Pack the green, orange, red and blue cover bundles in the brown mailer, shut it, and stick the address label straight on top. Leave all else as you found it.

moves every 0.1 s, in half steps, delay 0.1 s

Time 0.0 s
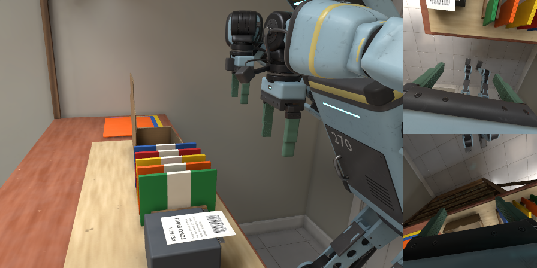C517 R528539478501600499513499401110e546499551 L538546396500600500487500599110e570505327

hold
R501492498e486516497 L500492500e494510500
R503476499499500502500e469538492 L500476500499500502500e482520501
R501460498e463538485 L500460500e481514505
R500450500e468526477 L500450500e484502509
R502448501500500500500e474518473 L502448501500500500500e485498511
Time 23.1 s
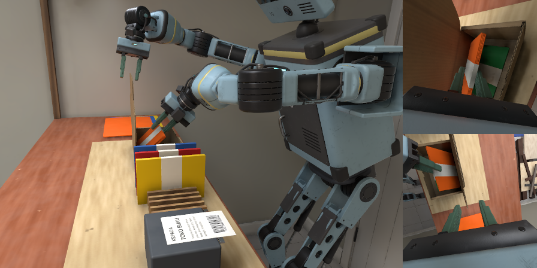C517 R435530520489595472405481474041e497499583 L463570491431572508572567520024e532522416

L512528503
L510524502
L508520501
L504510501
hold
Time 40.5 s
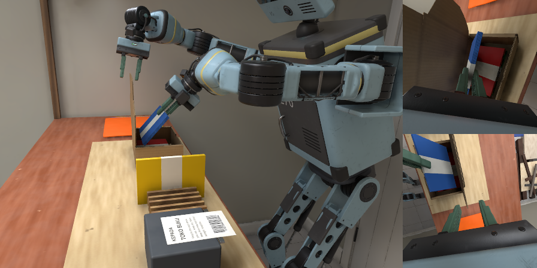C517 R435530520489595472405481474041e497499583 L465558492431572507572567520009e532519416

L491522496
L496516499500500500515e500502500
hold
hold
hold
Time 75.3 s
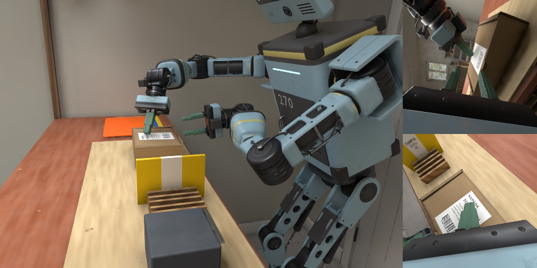C517 R456571490488576437402500518000e497524592 L486564493404514476514599504040e546571430

R517522505 L537460444e543534468
R504518500 L524468451e539528477
R504514500 L516478465e531524487
R508502501 L507490481e517516494
R517490505
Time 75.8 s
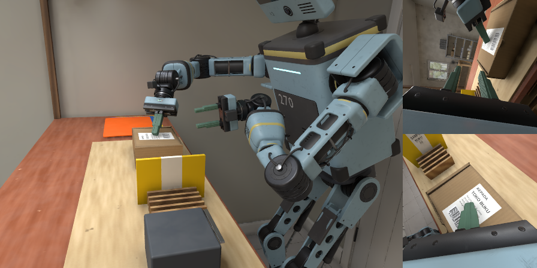C517 R461572491487576436402499518000e498524596 L496555480404514476514599504040e557579424

R537490510
R551498514
R539516509
R517524505 L500500500
R504518501
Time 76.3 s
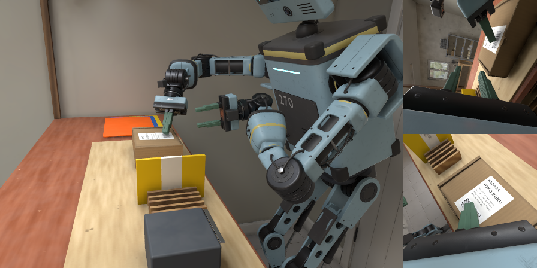C517 R470572493488576437402500518000e500524600 L496554480404514475513599504040e557580424

hold
hold
hold
R501506503
R502496505503500497540e499488502
R500476511e501478507
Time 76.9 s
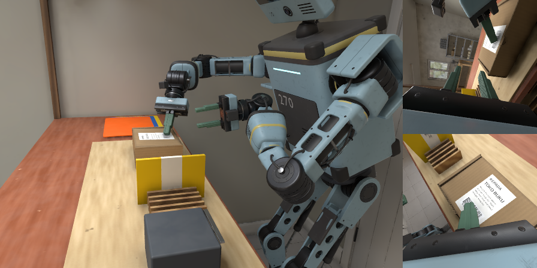C517 R470573494488576436402500518000e500524601 L496555480404514475514599504040e558580424

R497456518
R494448532
R490452546
R487452555
R487456555
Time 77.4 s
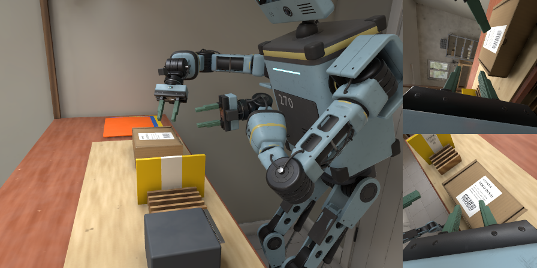C517 R469561502488577437402500518040e502519607 L496554480404514475513599504040e557580424

R491466544
R494478530
R496490516
hold
hold
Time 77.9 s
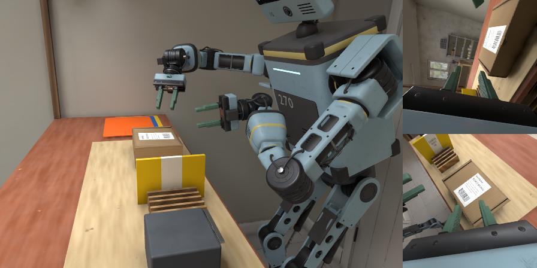C517 R467554511488576437402500518040e507517614 L496554480404514475513599504040e557580424

hold
hold
hold
hold
hold
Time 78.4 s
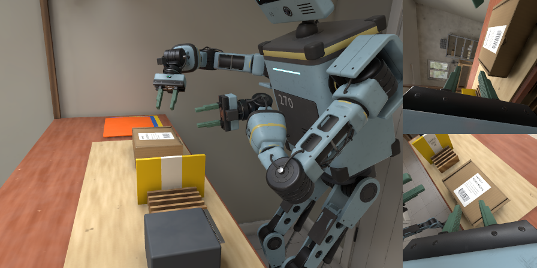C517 R467554511488576437402500518040e507517614 L496554480404514475513599504040e557580424

hold
hold
hold
hold
hold
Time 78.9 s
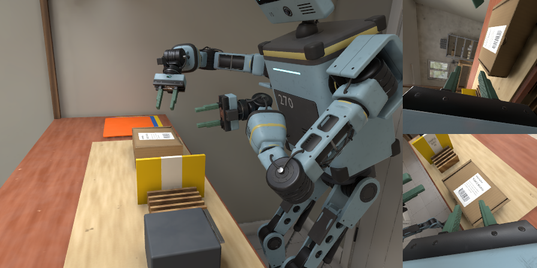C517 R467554511488576437402500518040e507517614 L496554480404514475513599504040e557580424

done
